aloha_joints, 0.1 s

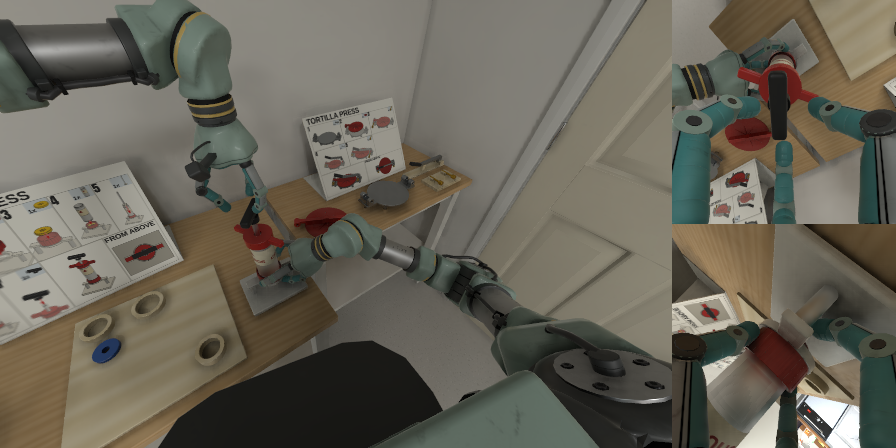R joints 40 33 -50 112 -137 68 33, 502 -11 53, 32 72 -61, -92 8 -38, 61, tips 0 -33 146, 31 18 147, -37 28 148. L joints 117 11 -102 81 -96 107 129, 504 8 289, -1 0 -100, -11 99 0, 49, tips 0 33 146, 28 -16 146, -28 -16 147. Torso joints 344. Base. Camera 104 -29 574, 68 -25 -69, -35 -94 0
[2.047, 0.185, -1.776, 1.412, -1.683, 1.871, 2.257, 0.34, 0.000, 0.033, 0.146, 0.028, -0.016, 0.146, -0.028, -0.016, 0.147, 0.693, 0.571, -0.870, 1.952, -2.396, 1.180, 0.572, 0.43, 0.000, -0.033, 0.146, 0.031, 0.018, 0.147, -0.037, 0.028, 0.148, 0.344, 0.000, 0.000, 0.000]

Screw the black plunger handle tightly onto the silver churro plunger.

[2.031, 0.189, -1.760, 1.423, -1.708, 1.879, 2.813, 0.34, 0.000, 0.033, 0.146, 0.029, -0.016, 0.147, -0.028, -0.016, 0.147, 0.692, 0.572, -0.870, 1.954, -2.399, 1.180, 0.572, 0.32, 0.000, -0.018, 0.140, 0.031, 0.018, 0.147, -0.019, 0.011, 0.144, 0.343, 0.000, 0.000, 0.000]
